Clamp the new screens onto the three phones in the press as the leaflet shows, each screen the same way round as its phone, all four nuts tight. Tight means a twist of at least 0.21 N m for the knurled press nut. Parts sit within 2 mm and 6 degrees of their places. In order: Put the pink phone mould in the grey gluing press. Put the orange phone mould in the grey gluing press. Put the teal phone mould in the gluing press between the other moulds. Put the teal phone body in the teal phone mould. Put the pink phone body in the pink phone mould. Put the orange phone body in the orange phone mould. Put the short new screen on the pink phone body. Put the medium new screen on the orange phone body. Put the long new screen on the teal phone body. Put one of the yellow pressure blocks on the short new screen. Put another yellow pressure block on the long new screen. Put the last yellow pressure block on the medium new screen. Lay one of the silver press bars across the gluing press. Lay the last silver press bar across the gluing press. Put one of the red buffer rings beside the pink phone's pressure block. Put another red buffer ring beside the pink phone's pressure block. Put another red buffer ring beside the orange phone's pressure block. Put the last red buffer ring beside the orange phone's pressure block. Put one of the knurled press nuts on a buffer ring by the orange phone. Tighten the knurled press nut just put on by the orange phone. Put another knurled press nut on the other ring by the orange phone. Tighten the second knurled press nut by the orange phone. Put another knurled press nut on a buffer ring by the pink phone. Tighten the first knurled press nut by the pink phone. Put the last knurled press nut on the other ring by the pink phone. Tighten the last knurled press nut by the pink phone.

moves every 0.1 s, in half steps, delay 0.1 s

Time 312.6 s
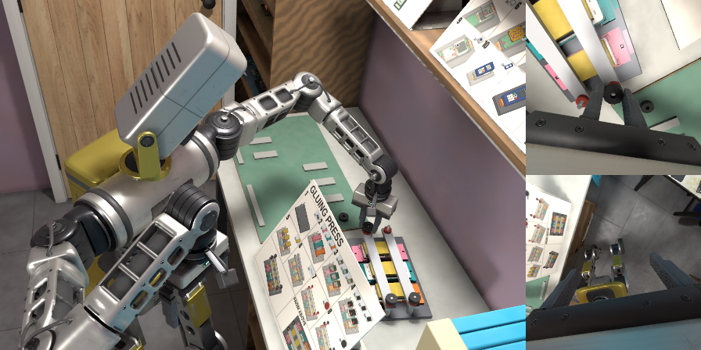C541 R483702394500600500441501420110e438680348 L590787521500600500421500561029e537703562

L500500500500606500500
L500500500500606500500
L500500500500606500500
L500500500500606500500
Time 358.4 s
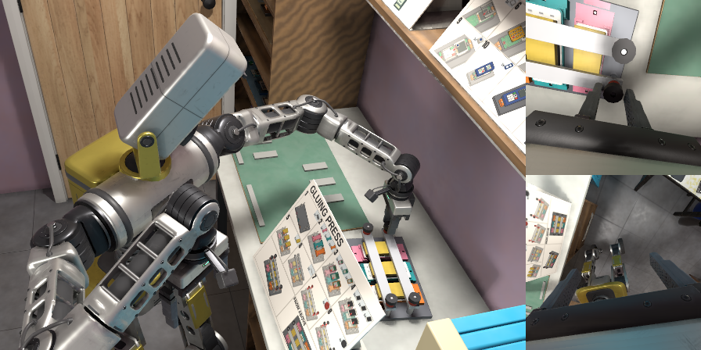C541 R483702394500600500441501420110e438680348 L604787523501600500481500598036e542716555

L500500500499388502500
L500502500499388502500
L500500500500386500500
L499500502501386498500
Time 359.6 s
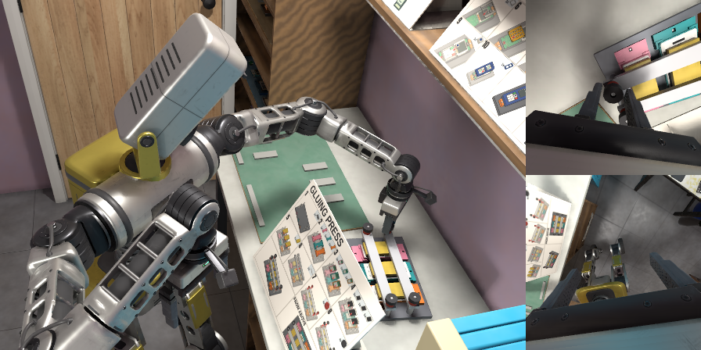C541 R483702394500600500441501420110e438680348 L604787523500600500458500409036e541717555

L500500500500388500500
L500500500500388500500
L500500500500388500500
L500500500500388500500
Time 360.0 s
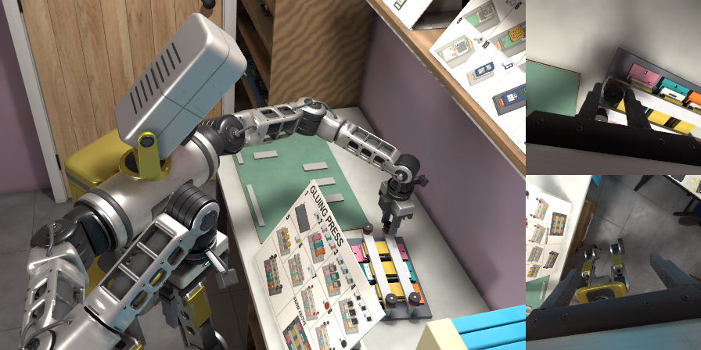C541 R483702394500600500441501420110e438680348 L604787523500600500539500408036e541717555

L500500500500388500500
L500500500500388500500
L500500500500394500500
L500500500500432500500
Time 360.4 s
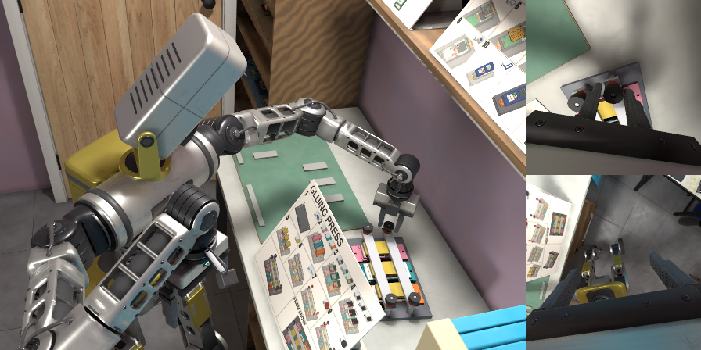C541 R483702394500600500441501420110e438680348 L604787523500600500594500467036e541718555

hold
hold
hold
L500500500500546500489
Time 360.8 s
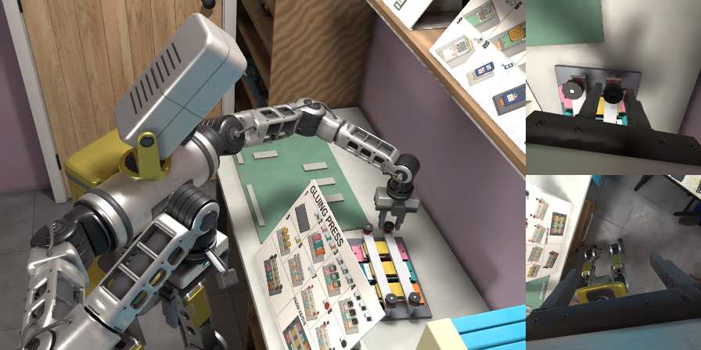C541 R483702394500600500441501420110e438680348 L604787523500600500600500496036e541718555

L500500500500592500500
L500500500500612500500
L500500500500614500500
L500500500500612500495
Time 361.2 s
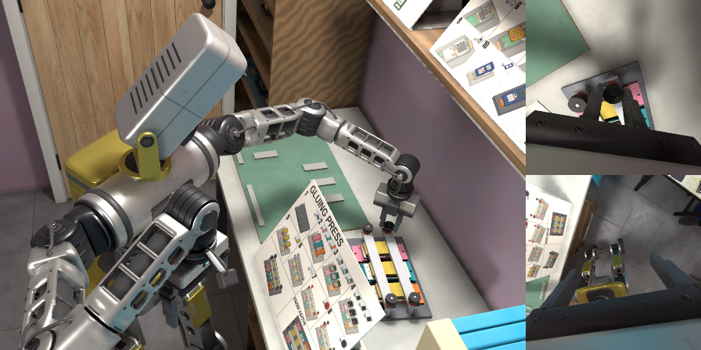C541 R483702394500600500441500420110e438680348 L604787523500600500584500445029e541718555

L498500499500612500500
L498500499500614500500
L498498499500614500500
L498498499500612500500
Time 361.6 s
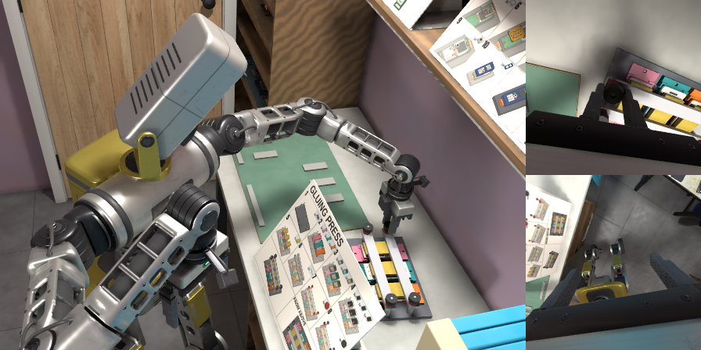C541 R483702394500600500441500420110e438680348 L604787523500600500515500401029e541717555

L500498500500612500500
L500498500500612500500
L499498502500612500500
L499498502500614500500
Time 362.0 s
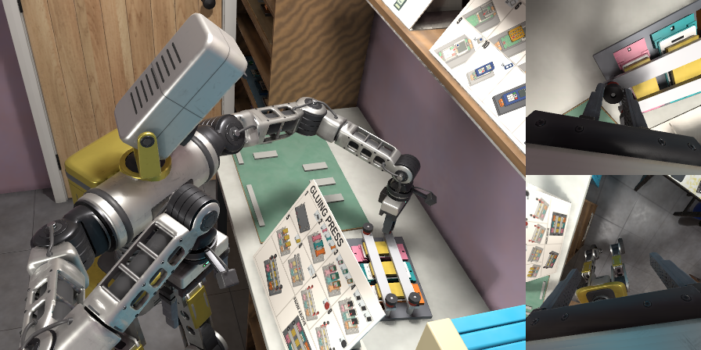C541 R483702394500600500441500420110e438680348 L604787523500600500437500422029e541717555

L499498502500614500500
L499498502500612500500
L499498502500612500500
L499498502500612500500
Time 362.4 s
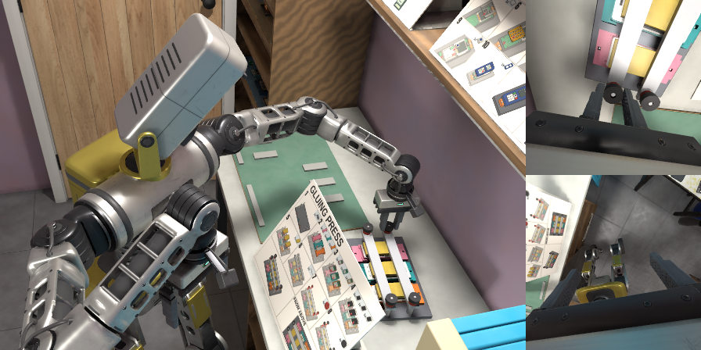C541 R483702394500600500441500420110e438680348 L604787523500600500400500495029e541717555

L499498502500612500500
L500498500500614500500
L500498500500614500500
L500498500500612500500
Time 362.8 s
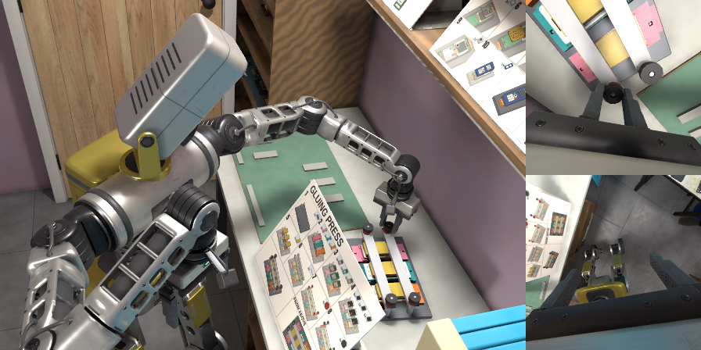C541 R483702394500600500441500420110e438680348 L604787523500600500429500571029e542716555

L500498500500612500500
L500498500500612500500
L500498500500598500510
L500498500500520500507
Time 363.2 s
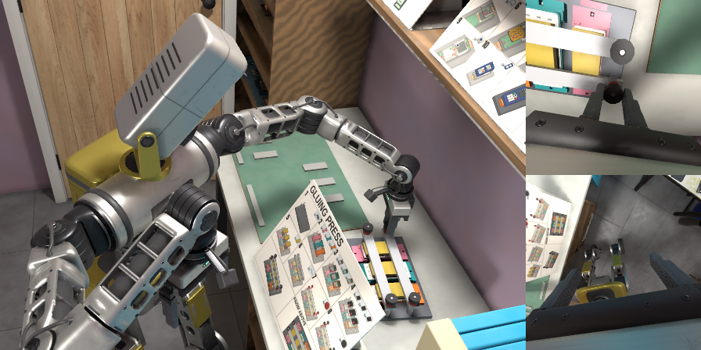C541 R483702394500600500441500420110e438680348 L604787523500600500505500600029e542716555

L500498500500436500500
L500500500500396500500
L500502500500388500500
L500502500500388500500
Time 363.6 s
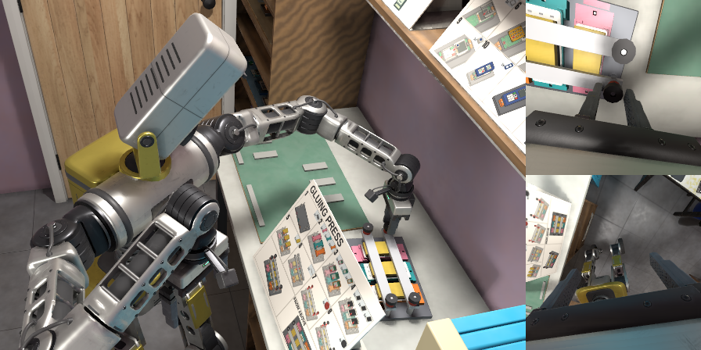C541 R483702394500600500441501420110e438680348 L604787523500600500481500598036e542716555

L500500500500388500500
L500498500500386500500
L500500500500386500500
L500500500500388500500
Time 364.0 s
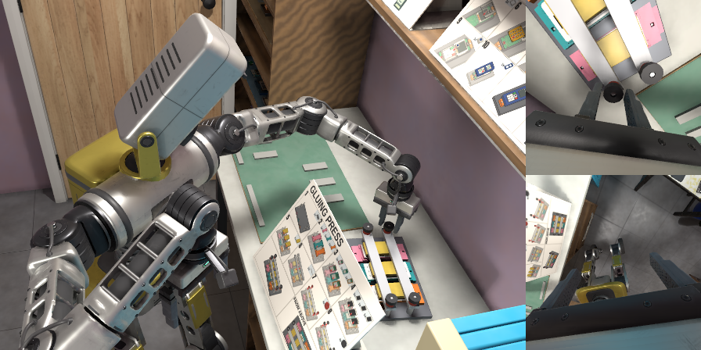C541 R483702394500600500441501420110e438680348 L604787523500600500414500551036e542717555

L500500500500388500500
L500500500500388500500
L500500500500388500500
L500500500500388500500
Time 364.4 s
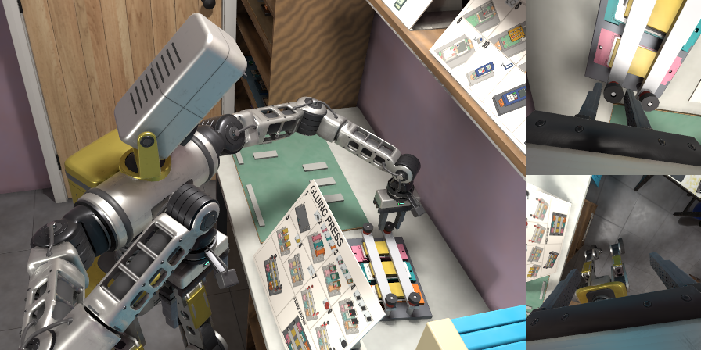C541 R483702394500600500441501420110e438680348 L604787523500600500404500471036e541717555

L500500500500386500500
L500500500500386500500
L500500500500388500500
L498500499500388500500
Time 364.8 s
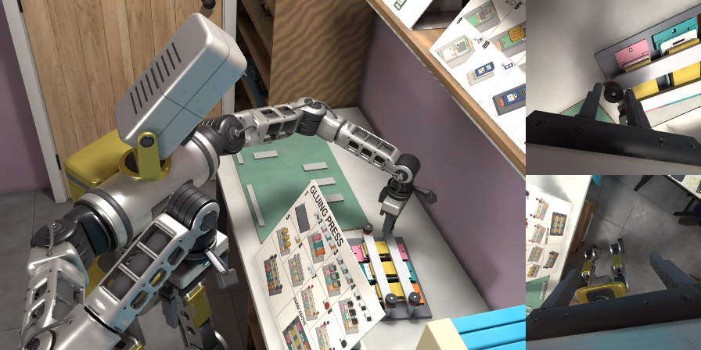C541 R483702394500600500441501420110e438680348 L604787523500600500458500409036e541717555

L498500499502388501500
L500500500502388501500
L500500500500388500500
L500500500500388500500
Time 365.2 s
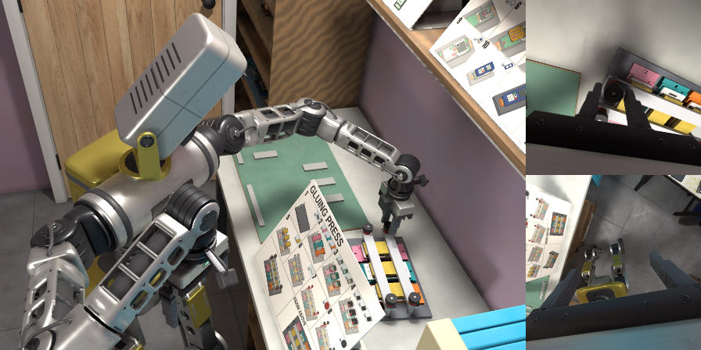C541 R483702394500600500441501420110e438680348 L604787523500600500539500408036e541718555

L500500500500386500500
L500500500500386500500
L500500500500396500500
L500500500500434500500
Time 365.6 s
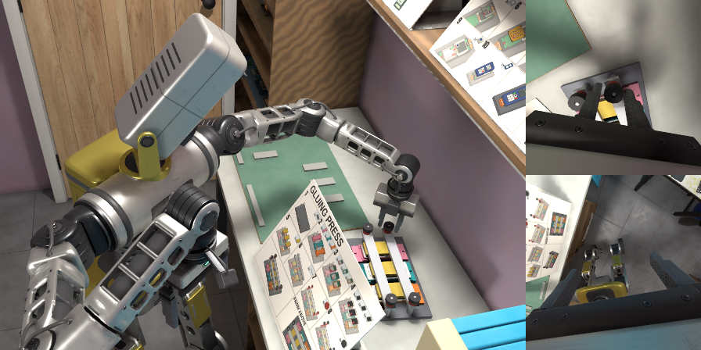C541 R483702394500600500441501420110e438680348 L604787523500600500595500468036e541718555

Le502494501
hold
hold
L500500500500546500489
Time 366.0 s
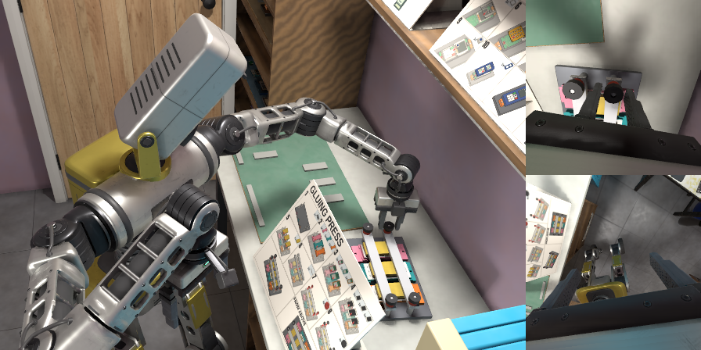C541 R483703394500600500441500420110e438681348 L604787523500600500600500496036e541718555

L500500500500592500500
L500500500500612500500
L500500500500612500500
L500500500500612500496
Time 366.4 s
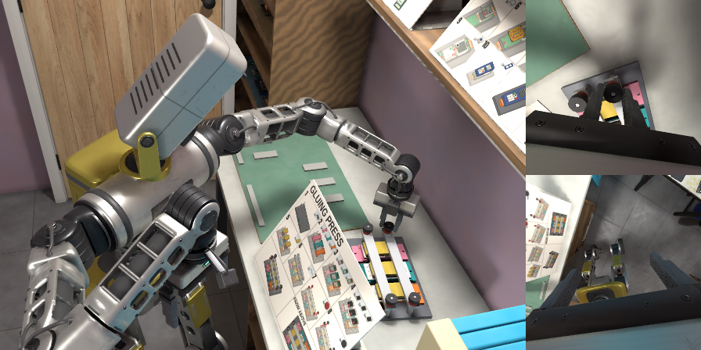C541 R483702394500600500441500420110e439681348 L604787523500600500584500445029e541717555

L500500500500614500500
L500500500500614500500
L500500500500612500500
L500500500500612500500
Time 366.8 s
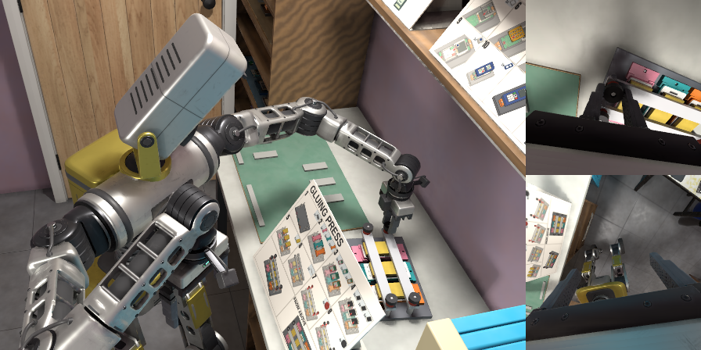C541 R483702394500600500441500420110e439681348 L604787523500600500515500401029e541717555

L500500500500612500500
L500500500500614500500
L500500500500614500500
L500500500500612500500
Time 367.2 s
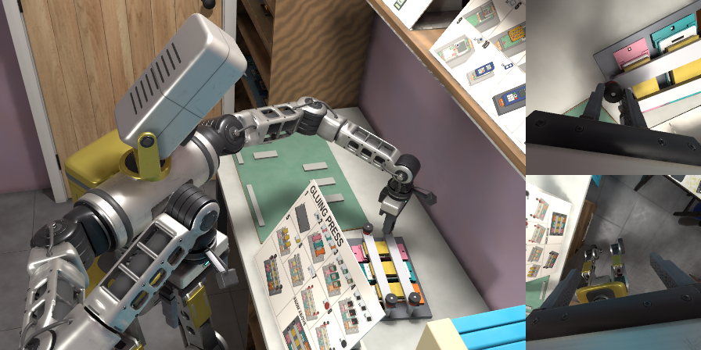C541 R483702394500600500441500420110e439681348 L604787523500600500437500422029e542717555

L500500500500612500500
L500500500500612500500
L500500500500614500500
L500500500500614500500
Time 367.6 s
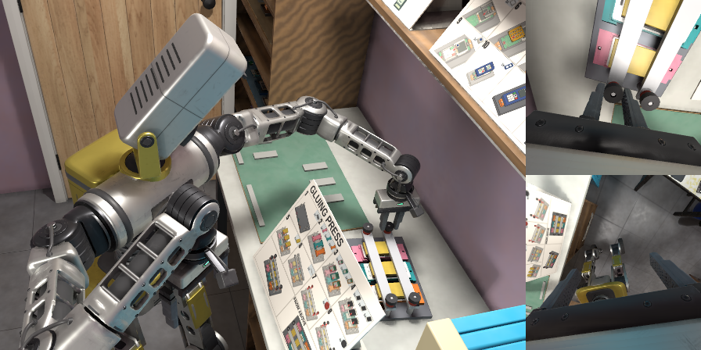C541 R483702394500600500441501420110e439681348 L604787523500600500400500494029e542716555

L500500500500612500500
L500500500500612500500
L500500500500612500500
L500500500500612500500
